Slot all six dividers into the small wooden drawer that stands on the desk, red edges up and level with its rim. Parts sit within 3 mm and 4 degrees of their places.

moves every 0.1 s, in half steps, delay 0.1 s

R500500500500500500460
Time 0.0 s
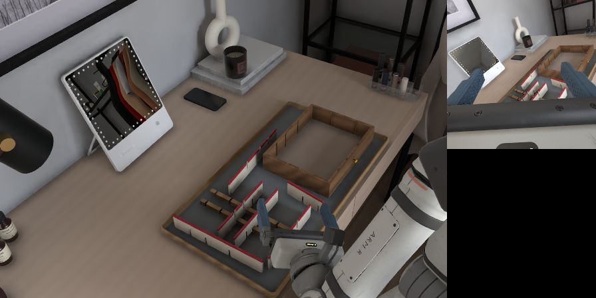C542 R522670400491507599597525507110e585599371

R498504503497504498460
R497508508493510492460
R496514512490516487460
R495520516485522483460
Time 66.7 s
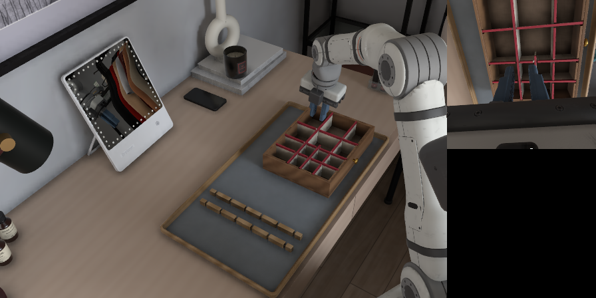C542 R555715519497599517579513440020e574616425

hold
hold
R500500500
hold
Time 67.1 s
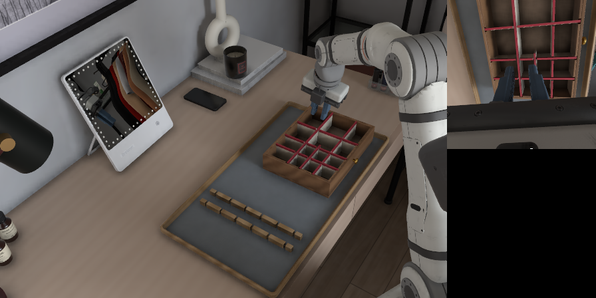C542 R555712517495598521579517441020e575614422

hold
hold
hold
hold
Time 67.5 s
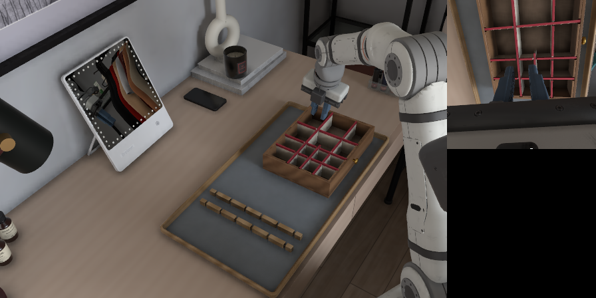C542 R555712517495598521579516441020e575614422

hold
hold
hold
hold
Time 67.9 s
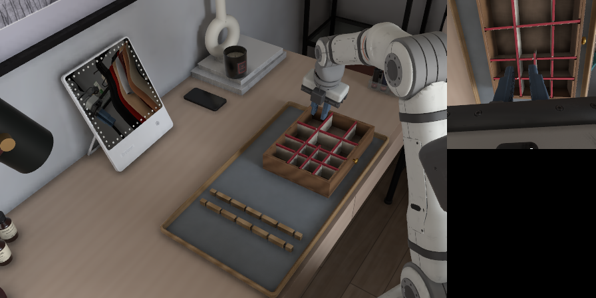C542 R555712517495598521579516441020e575614422

done
